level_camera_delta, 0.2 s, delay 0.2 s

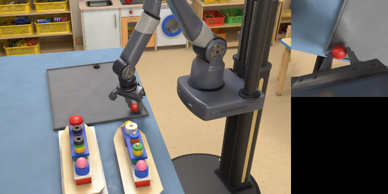R -43 828 1315, 18 94 29, -84 -1 55, 45. Base. Camera 865, 0 51 86, 100 0 0

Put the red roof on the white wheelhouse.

R499433430500500500490 B500500500
